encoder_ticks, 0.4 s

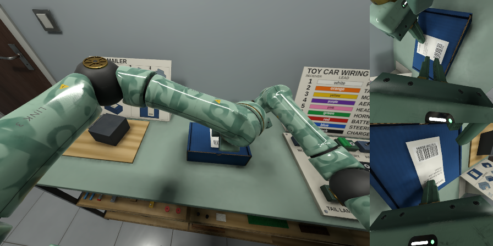R joints 62 25 -43 76 113 -103 -116, 573 -100 892, -2 61 -79, -4 79 61, 0. L joints 104 0 -101 100 92 -103 50, 484 -75 949, 54 -1 -84, -84 -5 -54, 11. Torso joints 282. Base. Head 8 46. Camera 167 11 1319, 69 10 -72, 14 -99 0
2754,2330,1560,2914,3338,875,724,0,3231,2043,903,3187,3096,875,2613,11,282,0,0,2048,2141,2568

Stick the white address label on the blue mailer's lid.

2753,2328,1558,2909,3335,875,722,0,3141,2148,1002,3106,3079,1033,2342,6,282,0,0,2048,2141,2568
